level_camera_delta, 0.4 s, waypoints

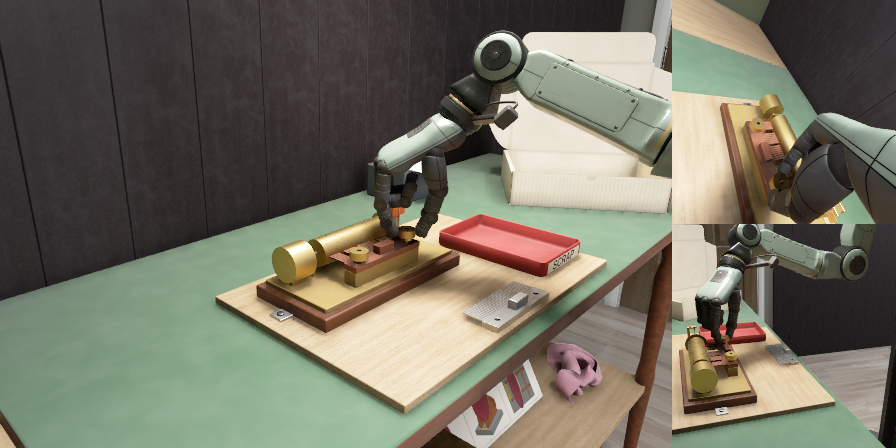R 103 290 790, 0 100 0, -100 0 6, 10, tips 20 35 148, 21 76 150, 8 52 87, -13 49 77. Camera 386, 0 34 94, 100 0 0

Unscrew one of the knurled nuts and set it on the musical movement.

R500496500500500500490t500505499i501495499m500500494r500500495
